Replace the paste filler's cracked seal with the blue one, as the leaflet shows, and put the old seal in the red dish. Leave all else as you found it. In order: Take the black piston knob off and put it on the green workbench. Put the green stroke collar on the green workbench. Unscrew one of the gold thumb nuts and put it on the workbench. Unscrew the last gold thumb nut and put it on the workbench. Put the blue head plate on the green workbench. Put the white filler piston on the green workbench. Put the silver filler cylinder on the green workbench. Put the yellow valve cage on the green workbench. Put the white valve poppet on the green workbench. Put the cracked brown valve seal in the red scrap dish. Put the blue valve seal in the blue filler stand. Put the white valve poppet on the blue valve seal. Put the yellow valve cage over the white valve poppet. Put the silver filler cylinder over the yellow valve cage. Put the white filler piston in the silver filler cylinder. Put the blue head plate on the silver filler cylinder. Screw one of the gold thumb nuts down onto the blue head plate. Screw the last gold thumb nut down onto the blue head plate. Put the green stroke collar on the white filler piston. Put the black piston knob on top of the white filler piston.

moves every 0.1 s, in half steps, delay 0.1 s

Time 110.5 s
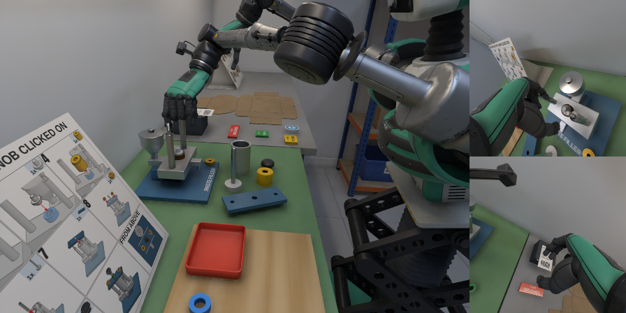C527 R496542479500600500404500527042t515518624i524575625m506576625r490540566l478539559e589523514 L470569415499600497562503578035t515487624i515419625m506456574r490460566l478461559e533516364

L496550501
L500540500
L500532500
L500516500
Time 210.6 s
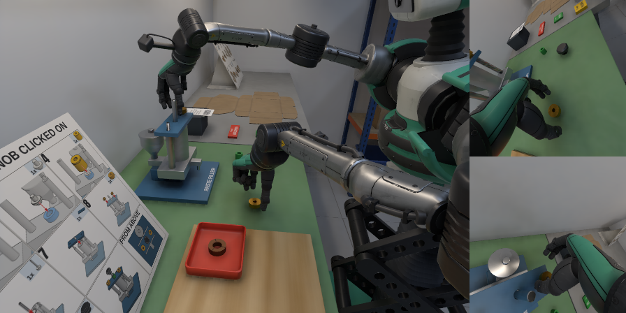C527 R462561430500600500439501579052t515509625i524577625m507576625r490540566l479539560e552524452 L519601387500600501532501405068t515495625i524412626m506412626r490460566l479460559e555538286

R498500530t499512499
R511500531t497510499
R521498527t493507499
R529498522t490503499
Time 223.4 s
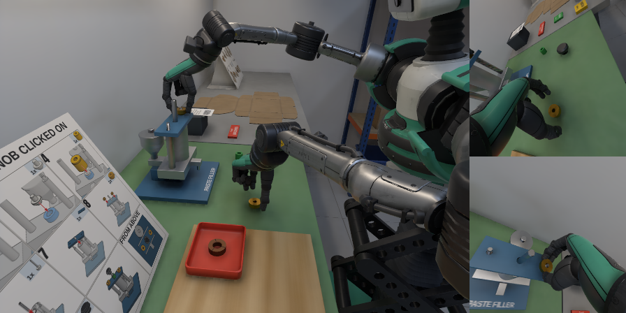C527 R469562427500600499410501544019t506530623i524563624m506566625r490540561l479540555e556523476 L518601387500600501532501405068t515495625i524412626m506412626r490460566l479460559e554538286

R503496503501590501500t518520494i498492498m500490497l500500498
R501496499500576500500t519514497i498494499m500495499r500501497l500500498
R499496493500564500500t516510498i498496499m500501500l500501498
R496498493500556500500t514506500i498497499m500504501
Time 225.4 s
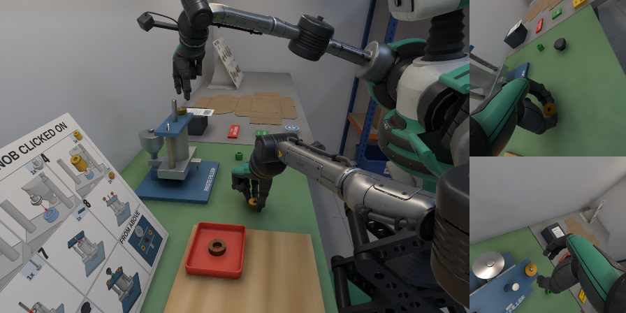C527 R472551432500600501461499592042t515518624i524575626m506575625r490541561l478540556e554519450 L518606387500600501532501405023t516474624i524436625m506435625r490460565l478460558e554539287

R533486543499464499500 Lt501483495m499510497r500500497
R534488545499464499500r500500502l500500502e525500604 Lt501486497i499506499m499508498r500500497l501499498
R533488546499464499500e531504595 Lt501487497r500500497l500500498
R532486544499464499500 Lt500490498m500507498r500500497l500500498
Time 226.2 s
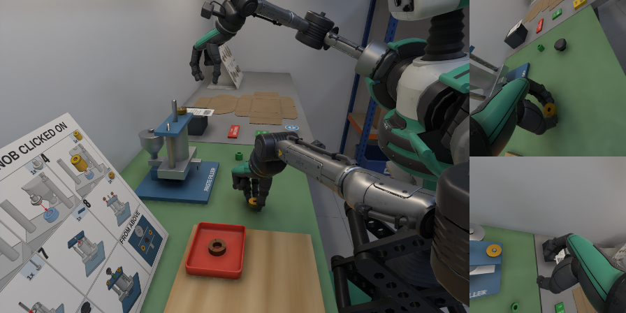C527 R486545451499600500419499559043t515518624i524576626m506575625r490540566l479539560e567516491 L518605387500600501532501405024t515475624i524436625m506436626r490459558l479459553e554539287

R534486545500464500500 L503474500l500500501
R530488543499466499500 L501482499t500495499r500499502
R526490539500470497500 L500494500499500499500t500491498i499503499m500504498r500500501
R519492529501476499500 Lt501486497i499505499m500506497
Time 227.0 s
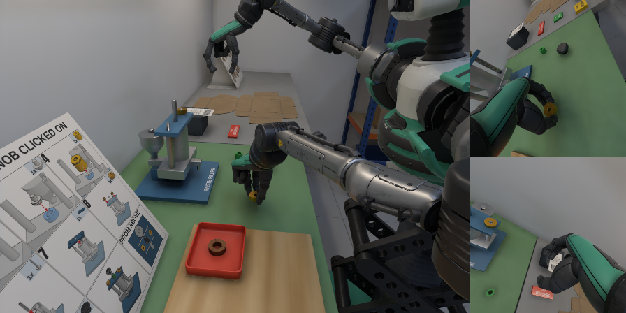C527 R495542464500600500404499527043t515518624i524576626m506575625r490540566l479539560e582521509 L518601388500600500532500405022t515473624i524437625m506436625r490458558l478459552e554538286

R500498500 L500498500t500487496i499506498m500508497l500500499
L500496500t500491498i499504499m500506498
L500482500t500494498i499503499m499504498
L497464500t500495499i499502500m499504499
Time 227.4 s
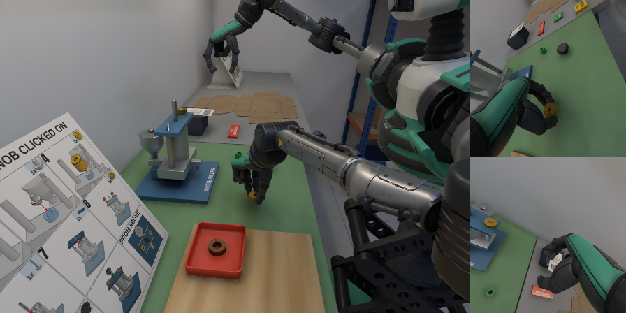C527 R495542464500600500404500527043t515518624i524576626m506575625r490540566l479539560e582521509 L518600388500600500532500405023t515474624i524437625m507436626r490457556l478458551e554538286

L489438503l501500500
L480418505500498500500t501489498i500504499m500505498r500500501l501500501
L472416508500488500500t501486497i499506498m500507497e491470508
L466430511500476500500t501489498i499505499m500506498r499500500e486468517
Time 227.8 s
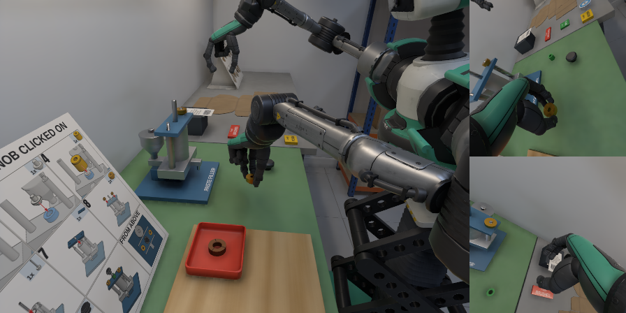C527 R495542464500600500404500527043t515518624i524576626m506575625r490540566l479539560e582521509 L515586388500600500533500406023t515474624i524436626m506436626r490457557l478458552e554535287

L459442512500466500500t500491498i499504499m500505498l500500499e484472518
L453450512501462501500t500492498i500503499e481474524
R500500500 L449456513501462501500t500494499m500504499
L444458517500462500500t500496499i500502499m500503499
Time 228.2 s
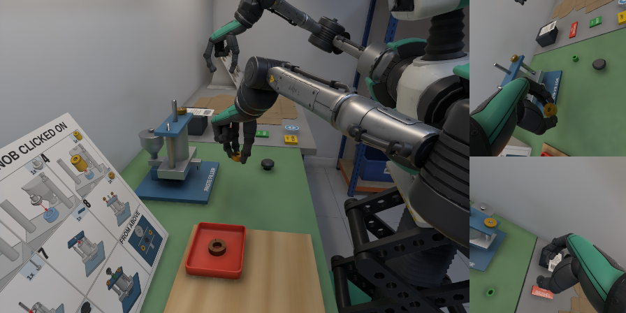C527 R495542464500600500404500527043t515518624i524576626m506575625r490540566l479539560e582521509 L506574391500600500556500417023t515475624i524436625m506436626r489457556l478458551e551529291

L442458517500462500500t500494499r500500501l501500501
L440460516501462501500t500493498m500504498
L440462516501462501500t500490498i499503499m500505498
L440460516500462500500t500488497i499504499m500506498r500499499e474468548
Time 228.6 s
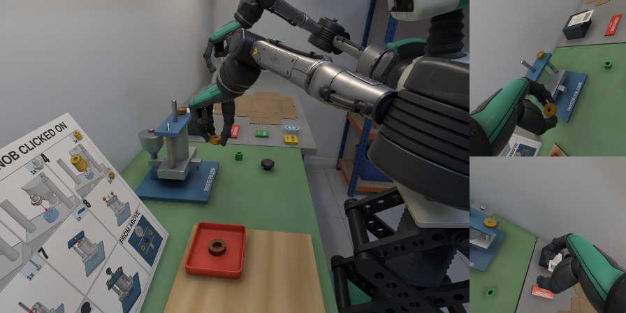C527 R495542464500600500404500527043t515518624i524576626m506575625r490540566l479539560e582521509 L491565395500600501579500439023t515475624i524436625m506436625r489458557l478459552e543523300

L440460519499462501500t501485496i499506498m500508497l500500499e476464550
L440460519500460503500t501484496i499507498e478466555
L440464516501460501500i499508498m500509496e478472558
L440462516500462500500e480474558
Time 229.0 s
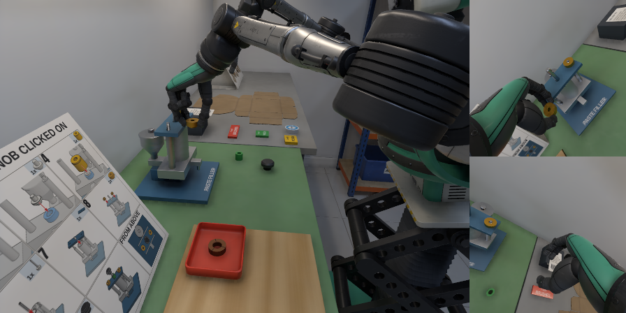C527 R495542464500600500404500527043t515518624i524576626m506575625r490540566l479539560e582521509 L480558398500600500592500461022t515474624i524436625m506436626r490457556l478458551e539517309

L445464514499466501500e482478559
L452468513499468501500t501487497i499506498m499508497e486482555
L464484509500476500500t501488498m499507498e491490539
L479498507501486501500t501489498i499505499e494496523
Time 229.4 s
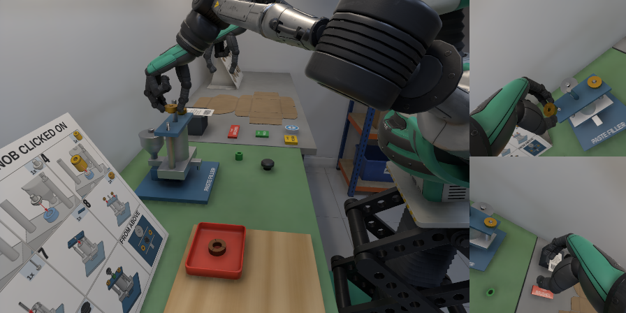C527 R495542464500600500404500527043t515518624i524576626m506575625r490540566l479539560e582521509 L468551401500600500599500485022t515474624i524437625m506436625r490457556l478459551e535512322

L491516503t501490498i499504499m500506498e496504507
L499526499t500492498i499503499m500505498r500500499e497508497
L501520499499500501500t500494499m500504499
Lt500496499i500502500m500503499r500501501l501500501
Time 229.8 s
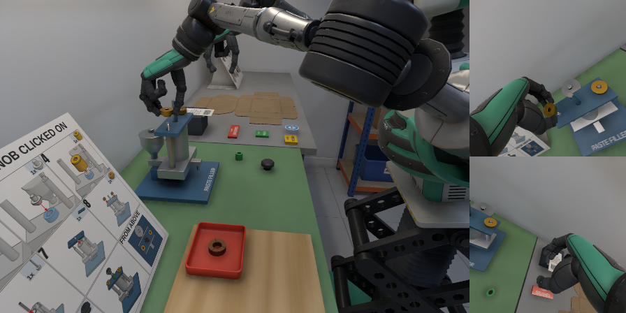C527 R495542464500600500404500527043t515518624i524576626m506575625r490540566l479539560e582521509 L466555402499600500599501489023t515475624i524437625m506436626r490457556l478459551e534513324

Lt500497499r500501502l501501502
Li500501500r500501503l501501503
L501500499t500497500r500501503l500501503
L500506500r500501503l500501503
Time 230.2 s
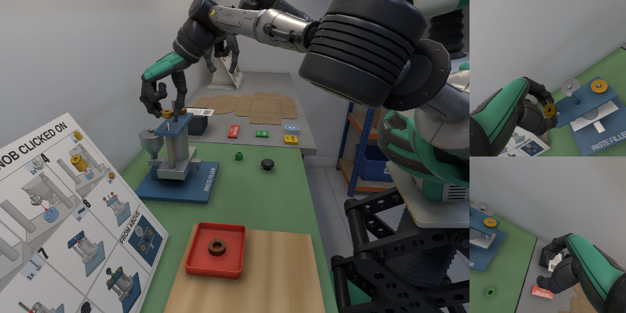C527 R495542464500600500404500527043t515518624i524576626m506575625r490540566l479539560e582521509 L466555402499600500599501489024t515476624i524437626m506436626r490458559l479460553e534513324

L500512500499500499500t500493499i499502500
L500514500t500494499r500499500l501500500
L500514500t500495499i500502499r500500499
L500514500t500497499
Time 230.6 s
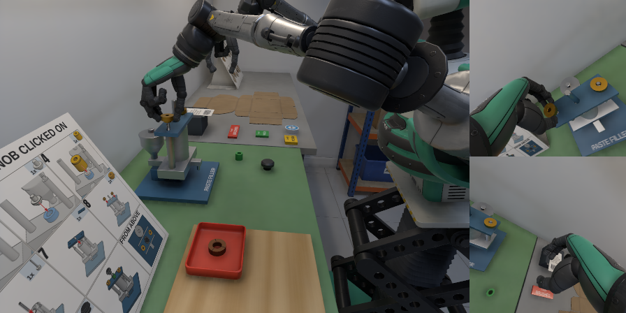C527 R495542464500600500404500527043t515518624i524576626m506575625r490540566l479539560e582521509 L466558402500600499599500489024t515476625i523436626m506436626r490458560l479460555e534514325

L500514500i500501499r500501501
L500512500t500497499m500502499l500500501
L500512500t500494499i499502500m500503499
L501508499500508500500t500489498i499503499m500504498
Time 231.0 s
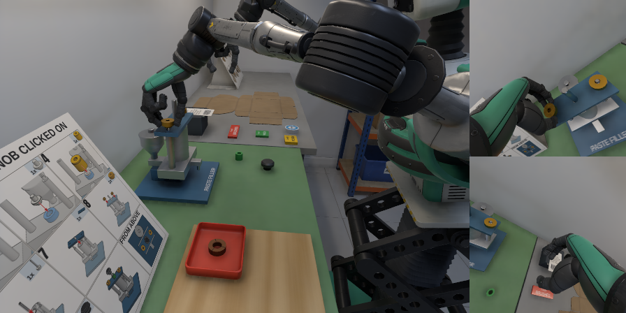C527 R495542464500600500404500527043t515518624i524576626m506575625r490540566l479539560e582521509 L466561402500600499599500489024t515476624i524437625m506437625r490459561l479460555e533515324

L501502499501516499500t501483496i499505499m500506498r500499498l500499498
L500502500501532499500t501483496m500507498
L500502500500548500500t500486497r500499497e506512472
L499502499500556500500t500489498m500506498r500499497l500499498
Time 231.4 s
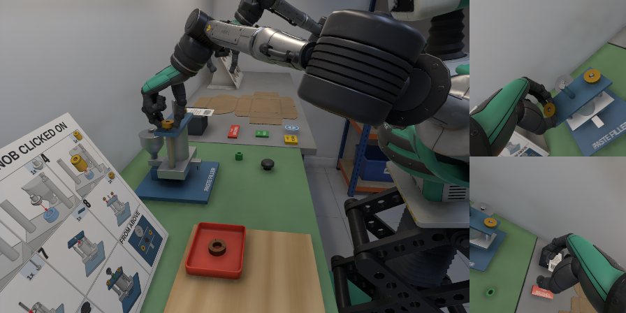C527 R495542464500600500404500527043t515518624i524576626m506575625r490540566l479539560e582521509 L466561402500600500596500472023t515475624i523437625m506437625r490458559l478459554e533517322

L499502499500554500500t500492498i500504499m500504498
L499502499501536501500t499494498i500503499l500499498
Lt498495499i500502499m500503499l501500500
Lt498496499m500502499r500500501l501501501
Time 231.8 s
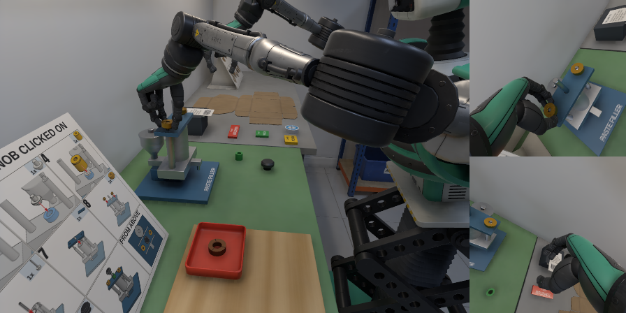C527 R495542464500600500404500527043t515518624i524576626m506575625r490540566l479539560e582521509 L466561402500600500582501443023t516476624i524437625m506437625r490457557l478458552e534520317

Lt498491498i499503499m500503499r500501502l501501502
Lt499490498r500500501l500500501
L501498499t500496500i500501500m500501500r500500499l500499500
L501494499t500501500i500499500m500499500l500499499
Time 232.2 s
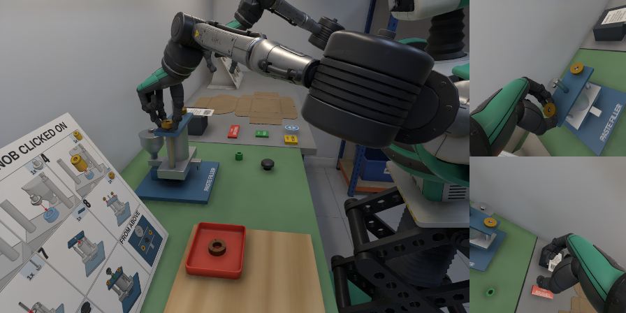C527 R495542464500600500404500527043t515518624i524576626m506575625r490540566l479539560e582521509 L466561402500600500582501443023t516475624i523437625m506437625r490458558l478459553e534521317

L497494503t500502500i500499500m500499500
L491494505t500503500i500498500m500499500
L480496508t500502500i500497500m500497500
L469498511t500503500i500494500m500494500r500500501l500501500
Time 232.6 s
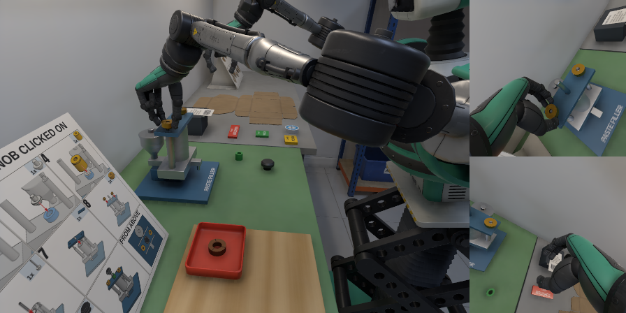C527 R495542464500600500404500527043t515518624i524576626m506575625r490540566l479539560e582521509 L464560402500600500582500443033t517483625i524434625m506435625r490458557l478458552e533521319

L466500505500500500500t499503499i500490500m500489500r500500503l501502503
L468502498t497497499r500501504l500501502
L473502501t497492499l501503503
L480500511t499489499r500502504l500501504
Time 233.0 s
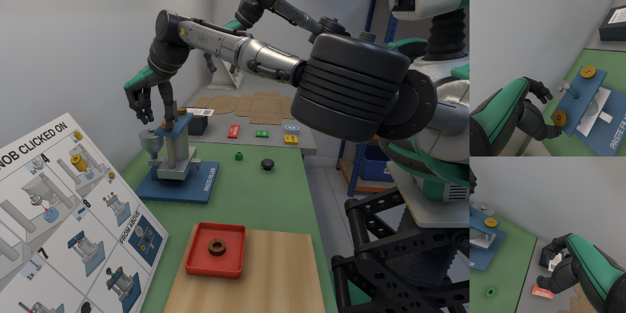C527 R495542464500600500404499527043t515518624i524576626m506575625r490540566l479539560e582521509 L459560402500600500582500443054t514494624i524425625m506425625r490458560l478460554e532522322

L490500521500500500500t502489500
L501498530t504491500r500501503
L512498533t506492500r500500502l500500502
L521498533t509495500r500500502e500490511
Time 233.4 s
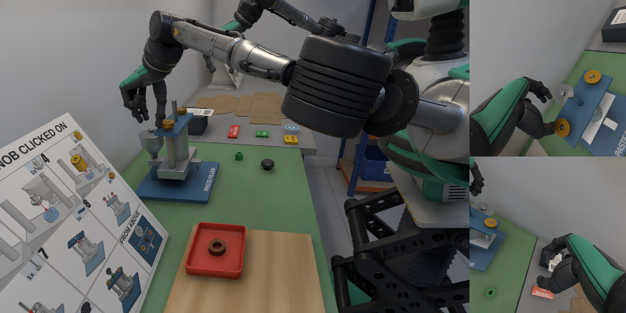C527 R495542464500600500404500527043t515518624i524576626m506575625r490540566l479539560e582521509 L456560406500600500582500443043t507482623i524424625m506424625r490460564l478461558e530522326

L528500526t512501501e501488504
L531500515t511507502
L527500499t508510502
L517498486t502508501
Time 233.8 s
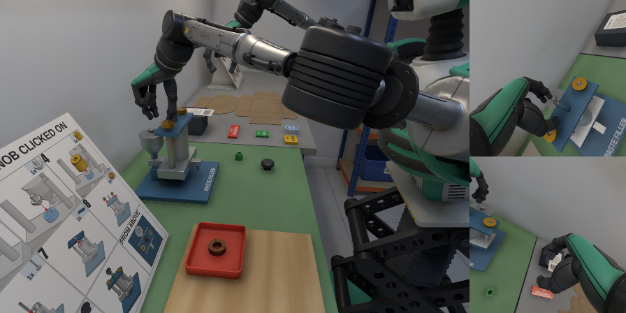C527 R495542464500600500404500527043t515518624i524576626m506575625r490540566l479539560e582521509 L462561411500600500582500443040t519480624i524424625m506424625r490460566l478461559e530520327

L507500479t497503501
L499500476t494501500
L489500474t492500500
L479500470t490500500
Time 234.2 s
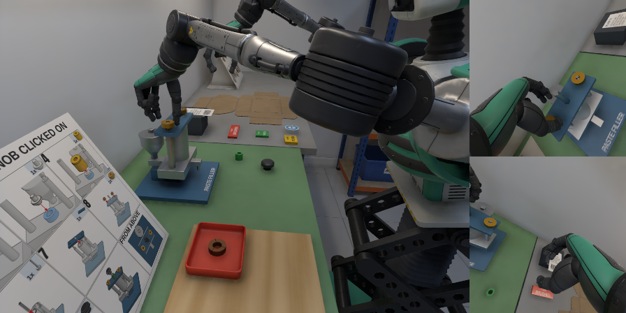C527 R495542464500600500404500527043t515518624i524576626m506575625r490540566l479539560e582521509 L463560407500600500582500443045t523484625i524424625m506424625r490460566l478461559e532520323

L471502473t486498499
L466502480t485494499
L469502497t483486499
L480502517t493484499
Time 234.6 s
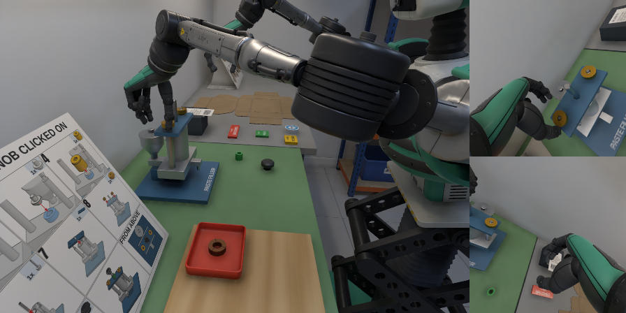C527 R495542463500600500404499527043t515518624i524576626m506575625r490540566l479539560e582521509 L458560402500600500583500444047t510487624i524424625m506424625r490460566l478461559e531522324

L495500527t498491499
L507496527t505499500
L515498524t508502501e500490511
L522500523t510505502
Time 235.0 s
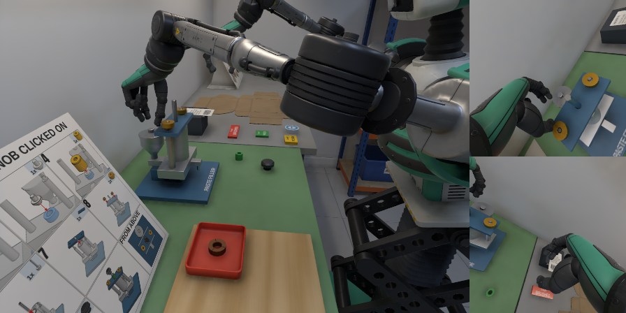C527 R495542464500600500404500527043t515518624i524576626m506575625r490540566l479539560e582521509 L457560407500600500582500443038t506477623i524424625m506424625r490460566l478461559e530522327

L528502518t512508502
L530502508t511512502
L523502492t507513502
L513498482t503509501
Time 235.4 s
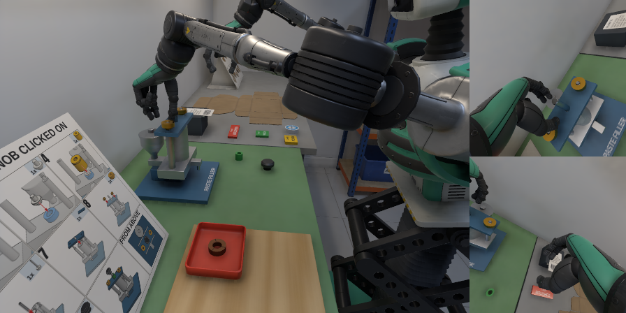C527 R495542464500600500404500527043t515518624i524576626m506575625r490540566l479539560e582521509 L462561410500600500582500443044t520484625i524424625m506424625r490460566l478461559e531520326

L502500476t497502500
L493500473t495499500
L486500474t492497499
L476500473t489496499
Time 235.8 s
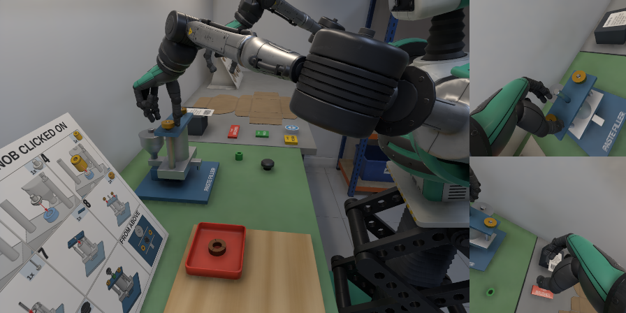C527 R495542464500600500404500527043t515518624i524576626m506575625r490540566l479539560e582521509 L463561406500600500582500443049t524488625i524424625m506424625r490460566l478461559e532521323

L469500480t487493499
L468500489t486486499
L474502508t491482499
L488502522t498486499
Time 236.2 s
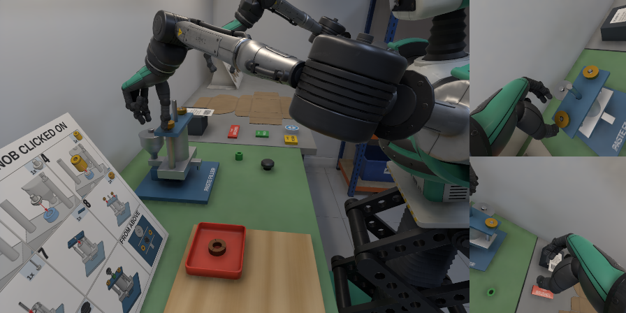C527 R495542463500600500404499527043t515518624i524576626m506575625r490540566l479539560e582521509 L458561402500600500582500443046t510486624i524424625m506424625r490460566l478461559e531522323

L502498528t502495500
L512496527t505501501e498490516
L518500524t507504501
L524502519t509507502
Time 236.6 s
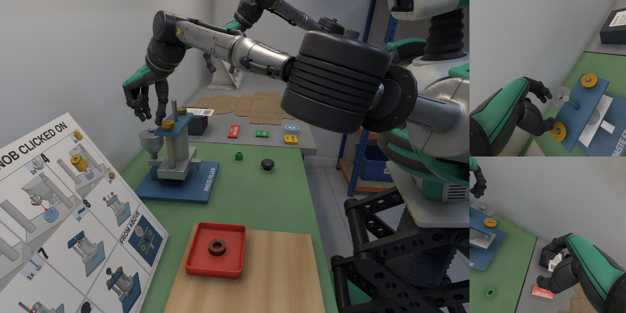C527 R495542464500600500404500527043t515518624i524576626m506575625r490540566l479539560e582521509 L457560408500600500582500443035t508474623i524424625m506424625r490460566l478461559e530521327

L528502512t509510502
L525502501t508513502
L517500486t504513501
L509498478
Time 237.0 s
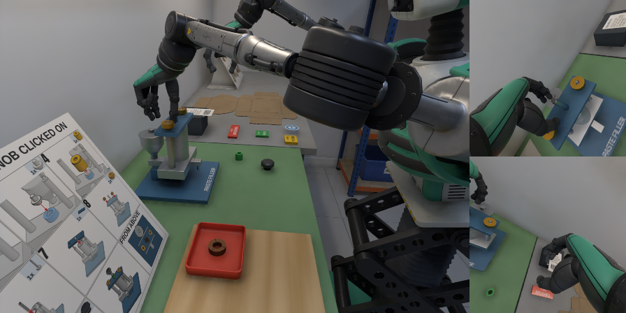C527 R495542464500600500404500527043t515518624i524576626m506575625r490540566l479539560e582521509 L462561410500600500582500443043t519482625i524424625m506424625r490460566l478461559e531520327

L499500473t498504500
L489500471t496501500
L481500474t493499500
L474500478t490496499
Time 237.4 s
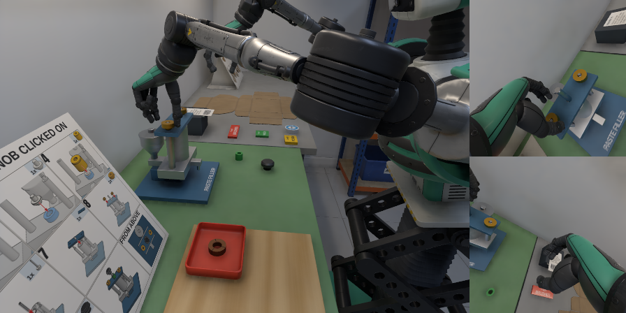C527 R496542464500600500404500527043t515518624i524576626m506575625r490540566l479539560e582521509 L462561405500600500582500443052t524492625i524424625m506424625r490460566l478461559e532521322

L472502488t489490499
L473502501t489485499
L483502517t495483499
L494500525t500487499
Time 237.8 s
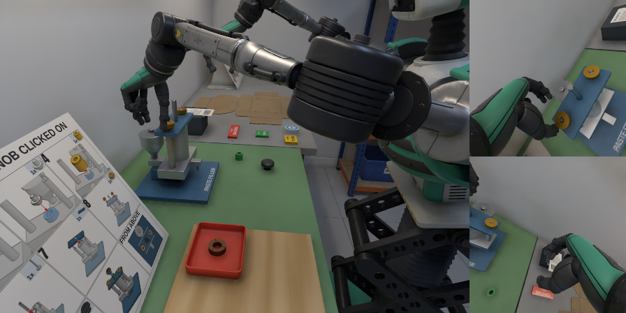C527 R495542463500600500404500527043t515518624i524576626m506575625r490540566l479539560e582521509 L457561403500600500582500443047t510487624i524424625m506424625r490460566l478461559e531522323

L506498530t503491500e497490520
L514498529t505495500
L522498526t507500501
L527500519t508505502
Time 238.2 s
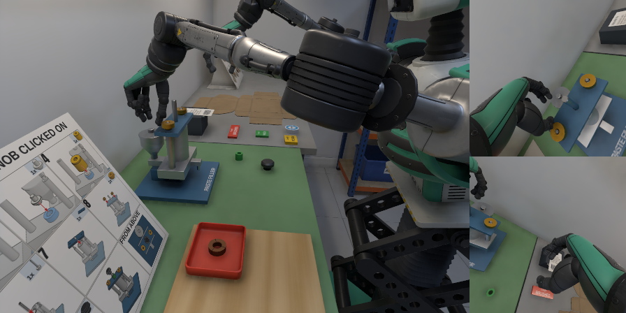C527 R495542464500600500404500527043t515518624i524576626m506575625r490540566l479539560e582521509 L459561409500600500582500443033t510472622i524424625m506424625r490460566l478461559e530521328

L525500506t508508502
L521500493t505510502
L513500482t502509501
L506500475t500509501
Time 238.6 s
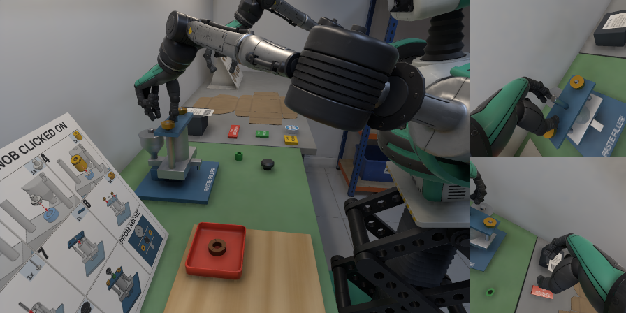C527 R495542464500600500404500527043t515518624i524576626m506575625r490540566l479539560e582521509 L463561410500600500582500443039t519478624i524424625m506424625r490460566l478461559e531520326

L512500463t498507500
L524500455t494506500
L520500466t492504500
Lt496499500
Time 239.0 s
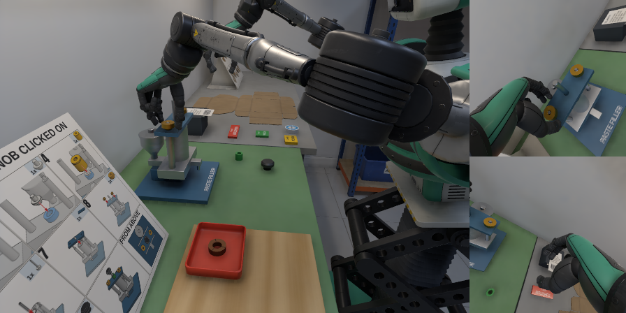C527 R495542464500600500404500527043t515518624i524576626m506575625r490540566l479539560e582521509 L466561402500600500582500443047t518486625i524424625m506424625r490460566l478461559e533521318

Lt498497500
L500500503
hold
hold
